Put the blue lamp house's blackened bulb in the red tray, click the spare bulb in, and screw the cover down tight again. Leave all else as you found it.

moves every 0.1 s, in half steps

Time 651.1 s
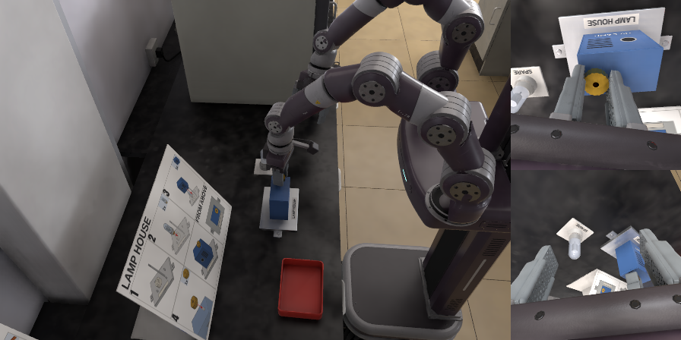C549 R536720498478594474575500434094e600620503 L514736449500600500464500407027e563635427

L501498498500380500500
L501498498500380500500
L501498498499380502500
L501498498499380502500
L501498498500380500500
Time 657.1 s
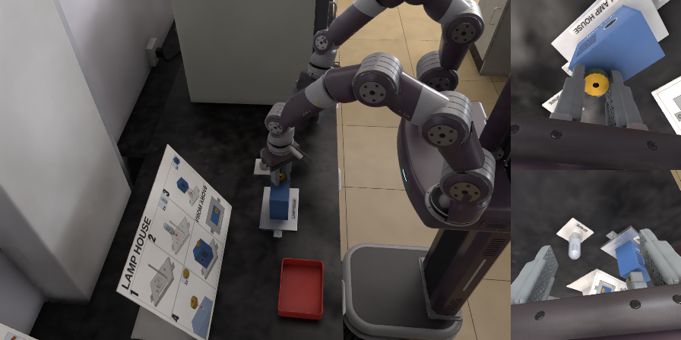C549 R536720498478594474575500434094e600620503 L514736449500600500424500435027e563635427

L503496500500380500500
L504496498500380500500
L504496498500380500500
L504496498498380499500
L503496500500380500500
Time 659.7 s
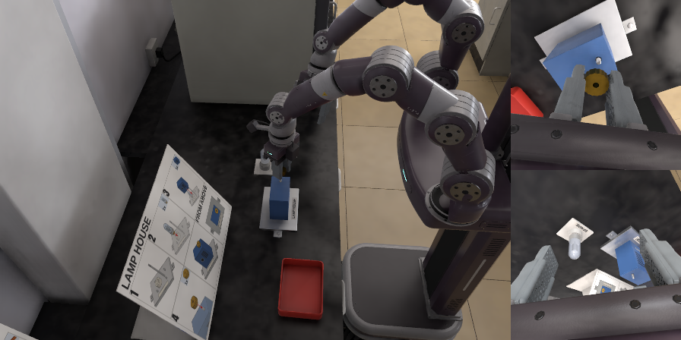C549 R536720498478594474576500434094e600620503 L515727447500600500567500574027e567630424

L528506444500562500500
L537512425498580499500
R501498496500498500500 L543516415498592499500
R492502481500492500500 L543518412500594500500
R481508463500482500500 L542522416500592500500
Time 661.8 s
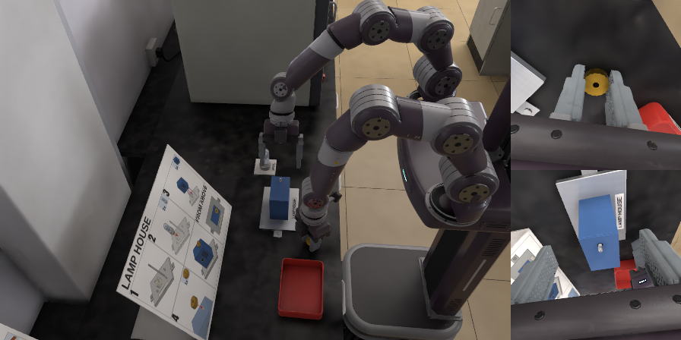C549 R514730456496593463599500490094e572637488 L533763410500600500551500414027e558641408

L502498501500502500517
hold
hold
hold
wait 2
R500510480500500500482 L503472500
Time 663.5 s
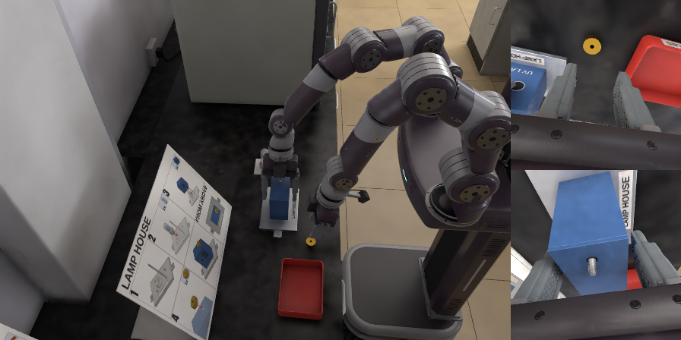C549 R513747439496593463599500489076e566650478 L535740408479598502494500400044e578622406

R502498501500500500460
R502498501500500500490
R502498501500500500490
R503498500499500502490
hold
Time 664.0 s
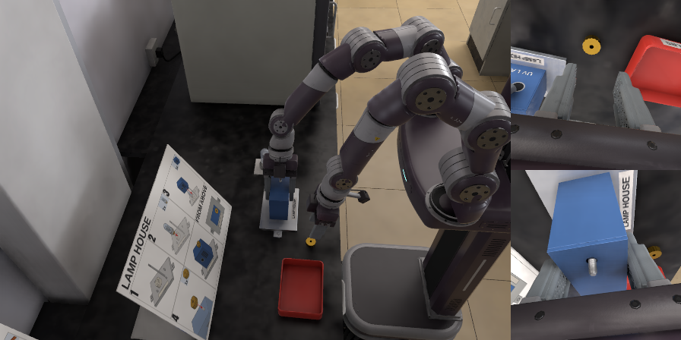C549 R513747439496593463599500489058e566650478 L535740408479598502494500400044e578622406

R502498501500500500500
hold
R502498501
hold
L502498501
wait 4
L503498502
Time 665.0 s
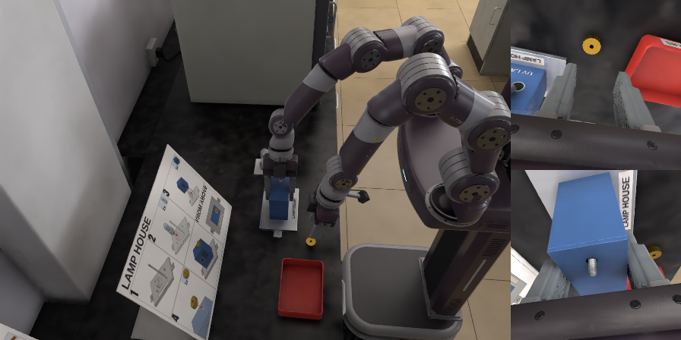C549 R513747439496593463599500489058e566650478 L534740408479598502494500400044e578622406

hold
hold
hold
R502482501
R502464501 L502498501
R502440501 L502498501
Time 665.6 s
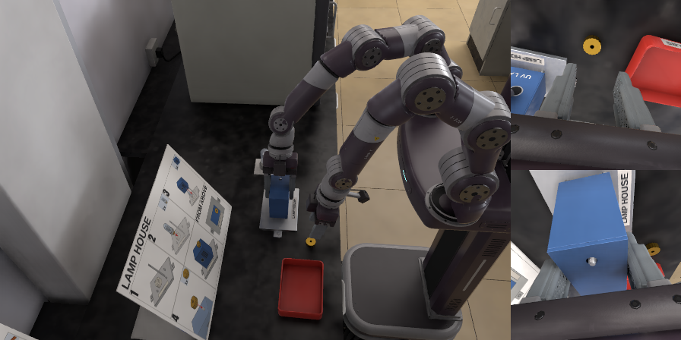C549 R513745439496593463599500489058e567648479 L535741408479598502494500400044e578622406

R502422501
R502404501
R502396501
R505408504
R507428508500502500500
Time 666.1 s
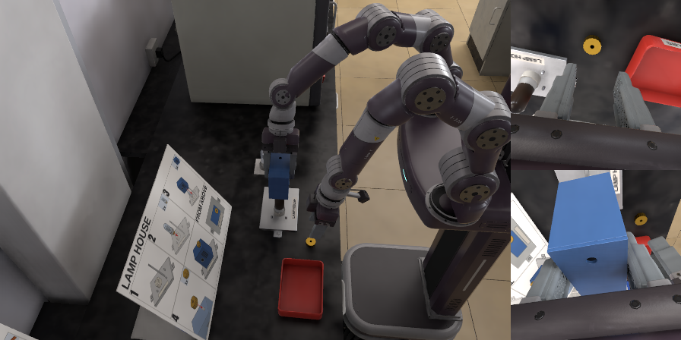C549 R514721440496593463599500489058e574635481 L535740408479598502494500400044e578622406

R509450517500504500500
R518468532501508498500 L499498504
R533484553501516498500 L493494522500506503500
R544492574500522500500 L483488545501514506500
R553496589500526500500 L472484569501520508500
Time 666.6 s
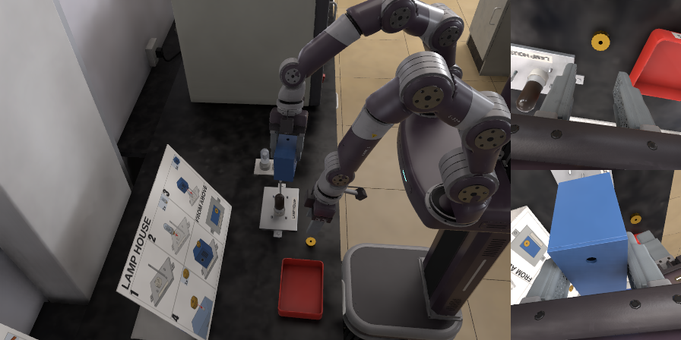C549 R518714448492593464598500480058e583627487 L533740411478598503491501400044e578622408

R556498594501528498500 L462480585500524510500
R557498597501532498500 L461480586501524511500
R555498596501534498500 L465482579503520510500
R556498594501536498500 L475486559502514507500
R556500594501536498500e550470526 L484490541502510504500e498502509
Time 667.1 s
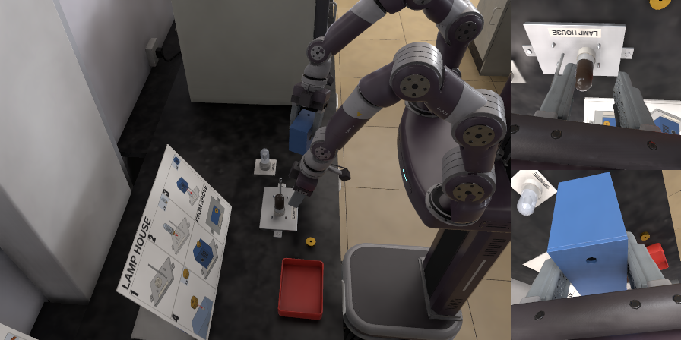C549 R533714476481592467586500449058e599619497 L523735432471596508471499404044e577623416

R555500596501538498500 L494494521
R554500594501542498500 L500498507
R551500587501542498500 L502500501502500501500
R547498577503536500500
R534498557504528498500
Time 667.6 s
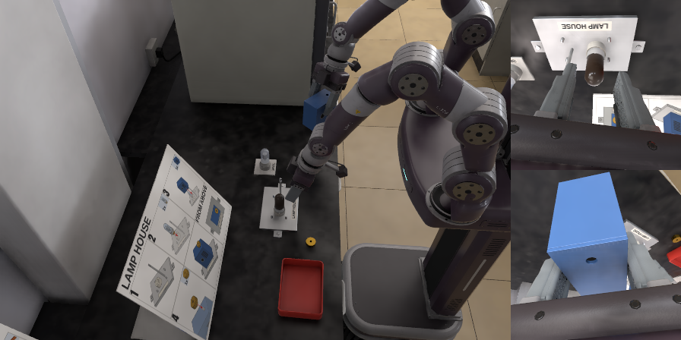C549 R546714500470592475563500422058e613614501 L521735435470595509469500405044e577624417

R523500538501520498500
R511500519501510498500
R505498506
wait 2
R501498498
hold
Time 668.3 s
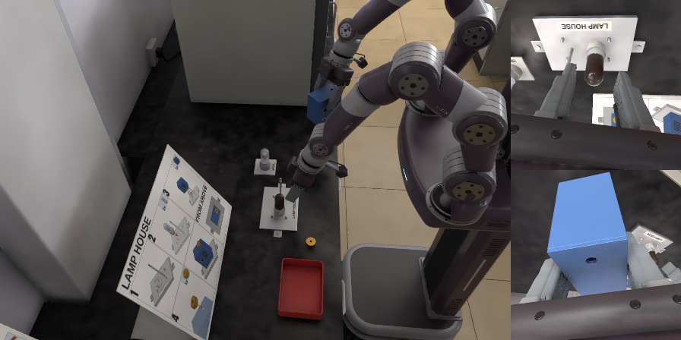C549 R549714505469593479556500417058e615614502 L521735435470595509469500405044e577624417

L502498497
hold
hold
hold
L486514505
L470528510
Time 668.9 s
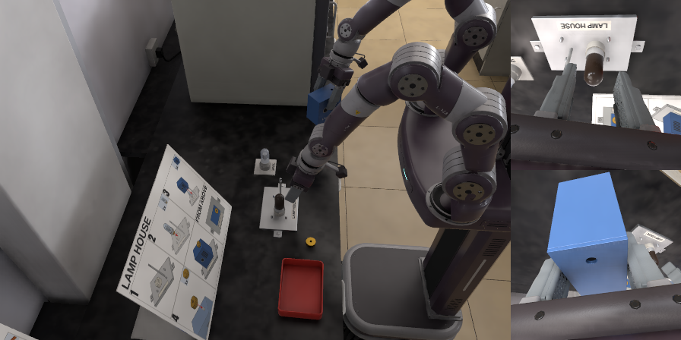C549 R549714505469593479556500417058e615614502 L520736435470595509469500405044e575625417

L463536512
L464540510
L471540508
L480538507
L486534505
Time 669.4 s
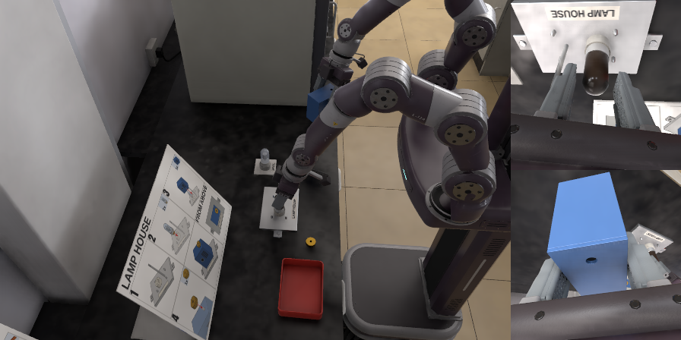C549 R549714505469593479556500417058e615614502 L511747438471595509469500405044e565634421

L489528504
L493514502
hold
hold
L504498498500500500494
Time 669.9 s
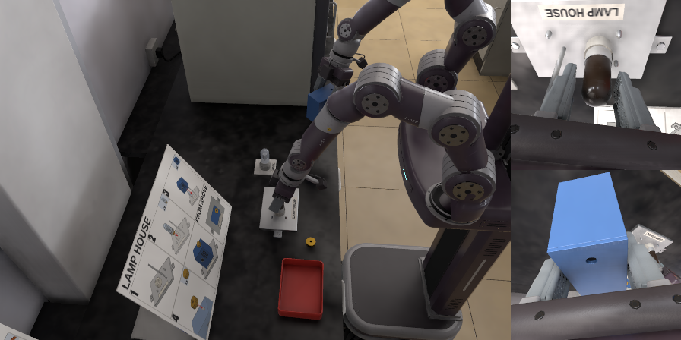C549 R549714505469593479556500417058e615614502 L510751439470595509469500405044e563638422

hold
L501498498500500500494
hold
L501498498500500500494
hold
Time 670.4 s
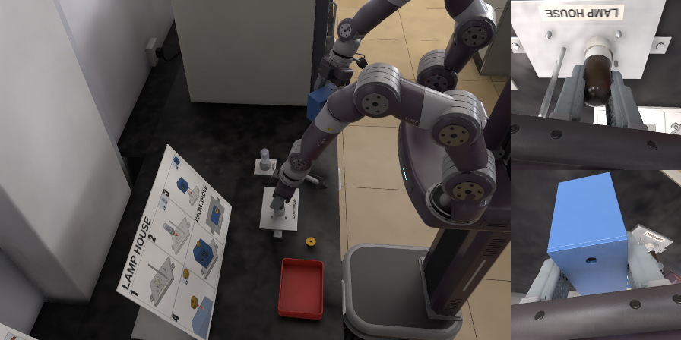C549 R549714505469593479556500417058e615614502 L510751439471595509469500405027e562638421

L501498498500500500494
hold
L501498498500500500494
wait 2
L501486498
L503470500
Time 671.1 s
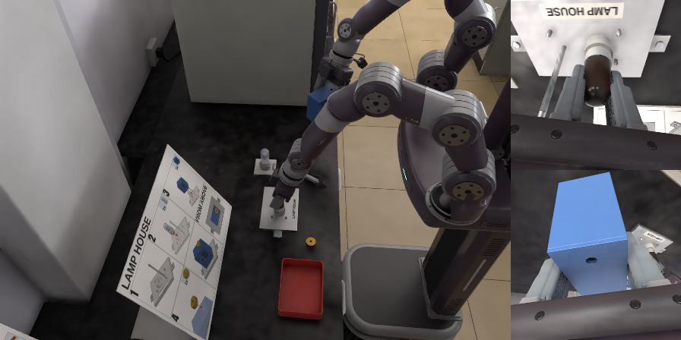C549 R549714505469593479556500417058e615614502 L510750439471595509469500405027e563637421

L507452498
L512442494500502500500
L511444486494506501500
L511458473487510500500
L514476453473520499500
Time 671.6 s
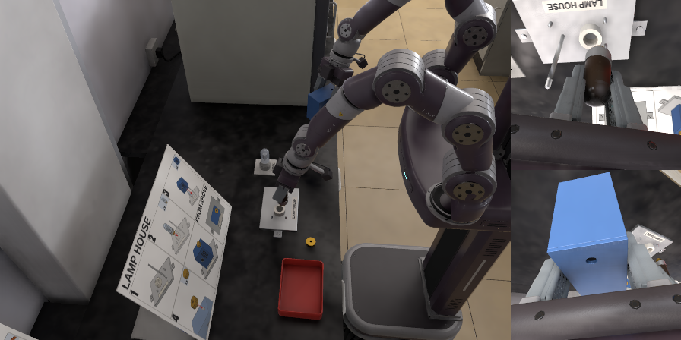C549 R549714505469593479556500417058e615614502 L512737434471595505463494407027e570628419

L514492433461532498500
L519500406446542491500
L524502384435548483500
L525502376432550473500
L526502378436550466500
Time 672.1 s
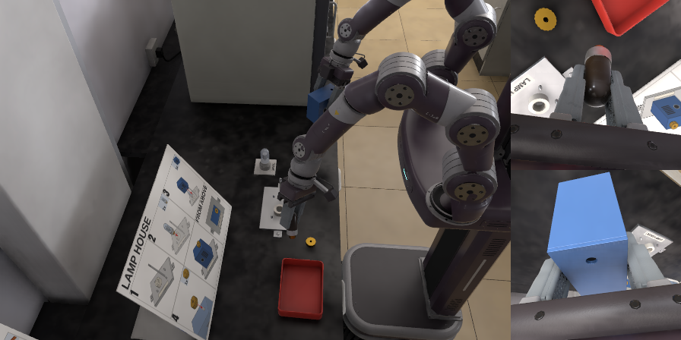C549 R549714505469593479556500417058e615614502 L518737411479593471430465437027e570629416

L524500390445542460500
L522498409455534460500
L520498432467524467500
L514498455478514476500
L508498476488506486500
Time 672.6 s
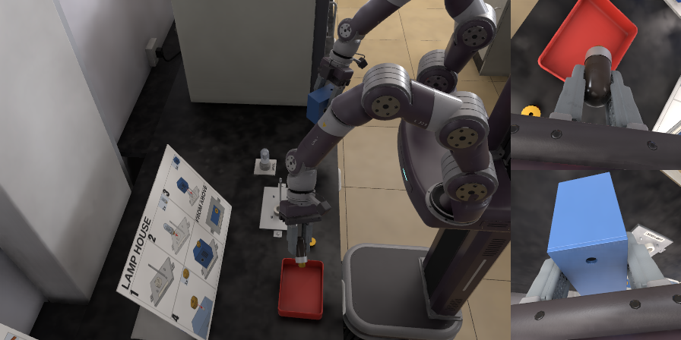C549 R549714505469593479556500417058e615614502 L523737389496582443407476472027e564633414

hold
hold
hold
L503514487496508495500
L503532470491516485500
L503546460489520479500
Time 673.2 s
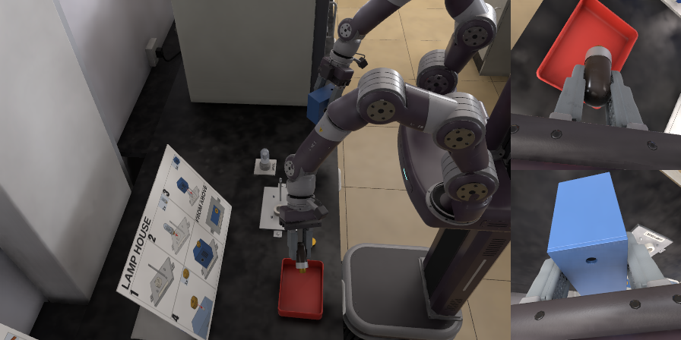C549 R549714505469593479556500417058e615614502 L523741385498580440404481479027e561637414

L503550457488522476500
L504546465490518480500
L506538476493514487500
L504534485495510491500
L502532491496506495500
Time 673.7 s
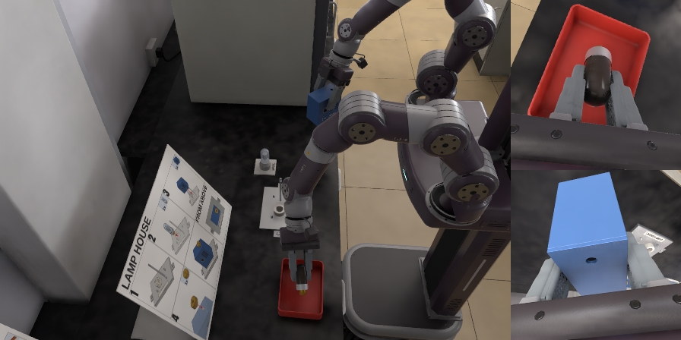C549 R549714505469593479556500417058e615614502 L524753377502575434400497494027e553648412

L502530494498504496500
L502526494498504496500
L502514497
hold
hold
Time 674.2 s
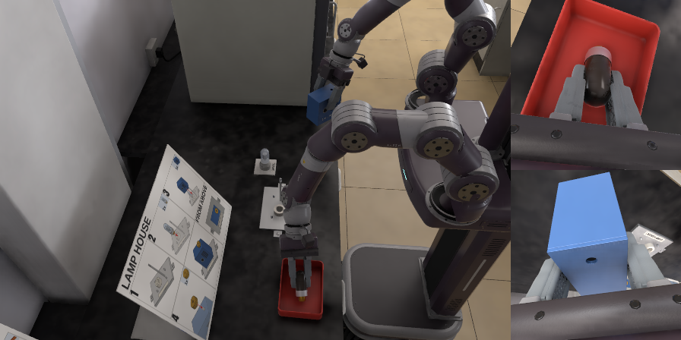C549 R549714505469593479556500417058e615614502 L524758376502574433400500496027e551653412

L503500500502500501513
hold
hold
hold
hold
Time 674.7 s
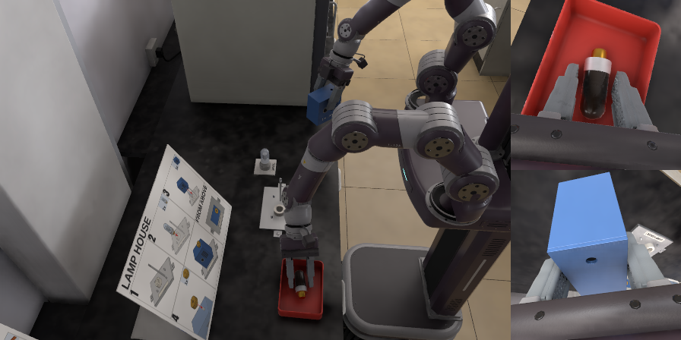C549 R549714505469593479556500417058e615614502 L524759376502574433400499496040e551653412

hold
L501474506500498503500
L500450510504494508500
L500440513510480523500
L499440517519466537500
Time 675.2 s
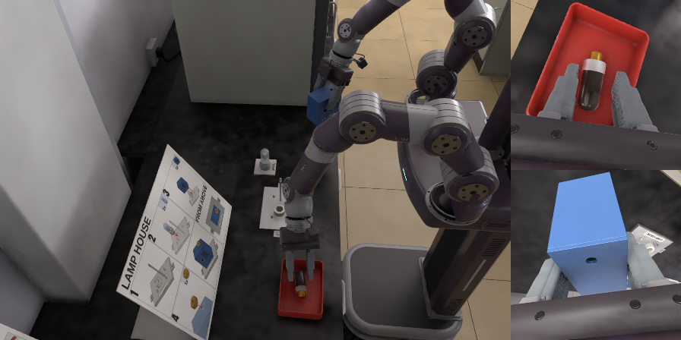C549 R549714505469593479556500417058e615614502 L523750378500577436401491489040e555645412

L497444530525464542500
L493450548528470539510
L491456571534476534500
L488460591541480532500
L488460604546480528500
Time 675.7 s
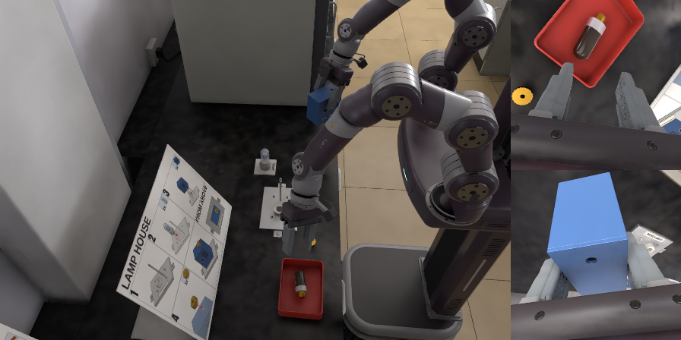C549 R549714505469593479556500417058e615614502 L521738393485589458416466459050e569629412

L489458610549478522500
L489456613551478516500
L489458613550478513500
L489466613547480508500
L489474615540482503500
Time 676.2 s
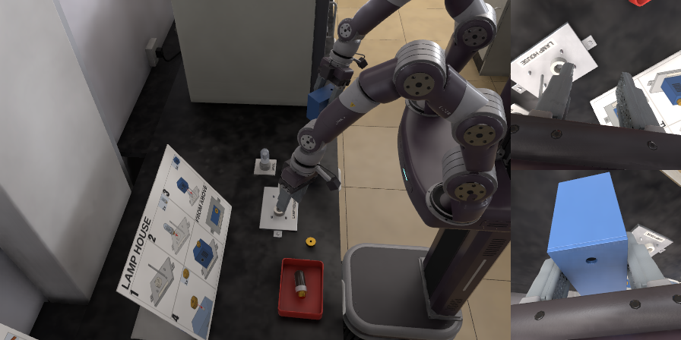C549 R549714505469593479556500417058e615614502 L517727423474596494432477431050e577621415

L491484617534486501500
L491494617529490502500
L489502615523492503500
L491506614518494503500
L493516611514494501500
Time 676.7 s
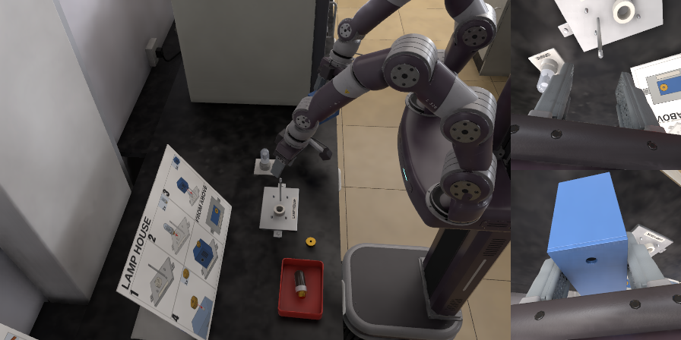C549 R549714505469593479556500417058e615614502 L514726454472595512439492421050e575624424

L493526608513496500503
L493536598510498500500
L495540585507500498500
L498534564
L501524541504500498500
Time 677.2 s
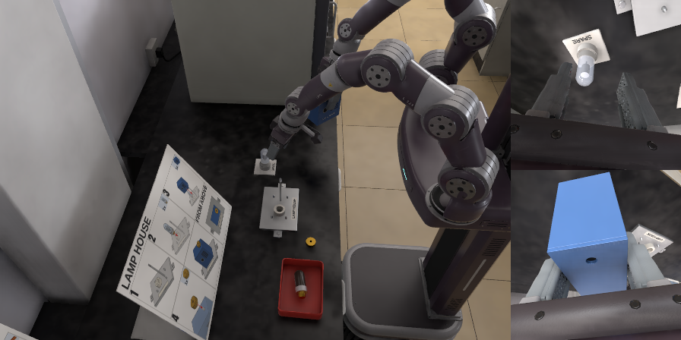C549 R549714505469593479556500417058e615614502 L511734476473595517441498419053e569634437

L500510520
L501502506
hold
hold
L485514509502500501495
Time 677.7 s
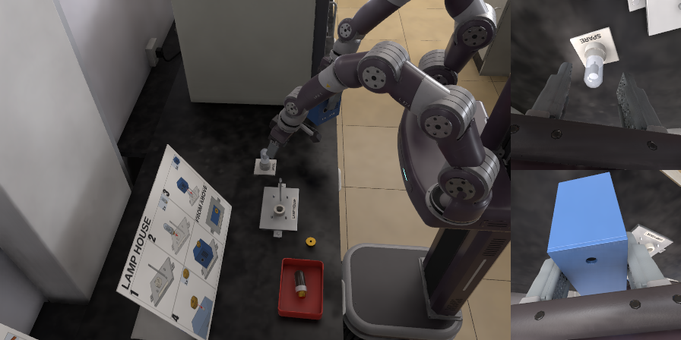C549 R549714505469593479556500417058e615614502 L511737480473594519441500419053e568636439

L471530521
L466542524
L466544524
L474546518
L480542513
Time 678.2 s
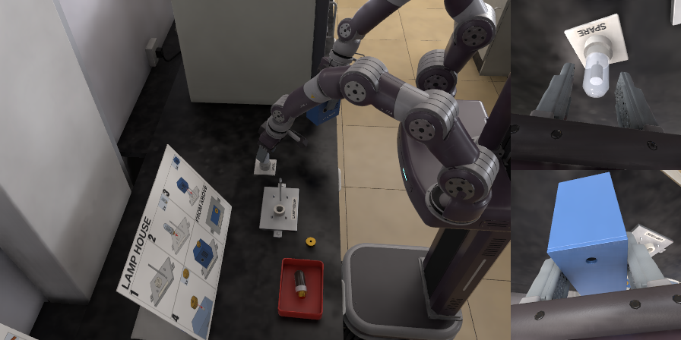C549 R549714506469593479556500417058e615614502 L502749486474595519441500419048e561649444

L488536509
L492530507
L495518504
hold
hold
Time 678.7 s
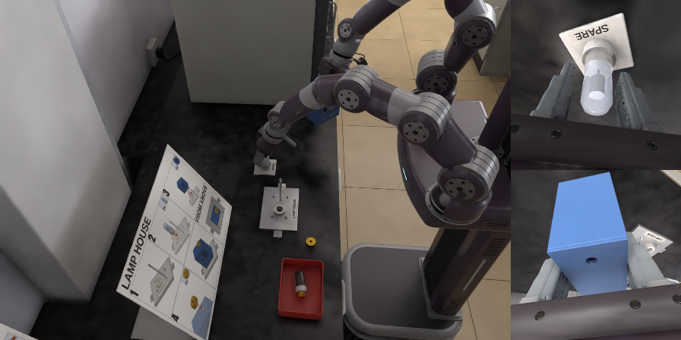C549 R549714505469593479556500417058e615614502 L500754488473594519441500419048e558655446

L502498497500500500494
hold
L501498498500500500494
hold
L503498500500500500494
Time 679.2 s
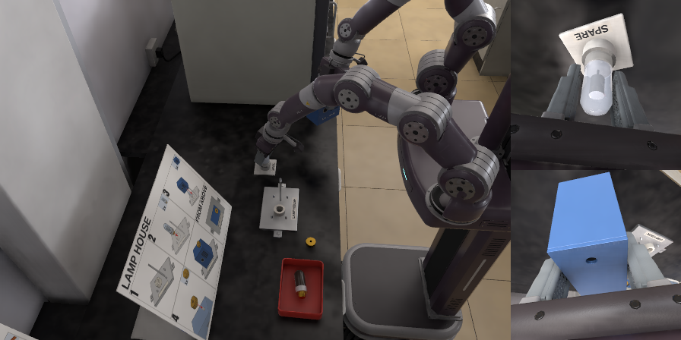C549 R549714505469593479556500417058e615614502 L500754488473594519441500419035e558655446

hold
L502498497502500501494
hold
L501498498500500500494
hold
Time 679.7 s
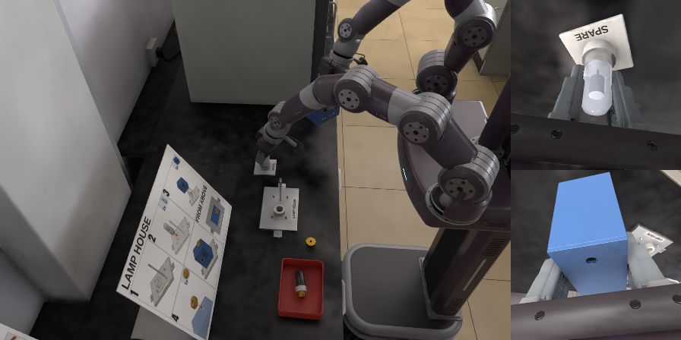C549 R549714505469593479556500417058e615614502 L500754488473594519441500419028e559655446

hold
hold
L502474497
L504452495
L511444489500498500500
L519450479500496500500
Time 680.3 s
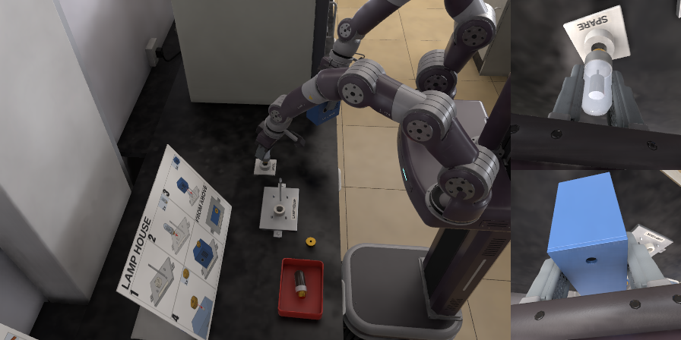C549 R549714505469593479556500417058e615614502 L501747487473594519442500419028e561649444

L530458465500494500500
L543468450500490497500
L556472434500486497500
L564474423498484499500
L567476420498484499500
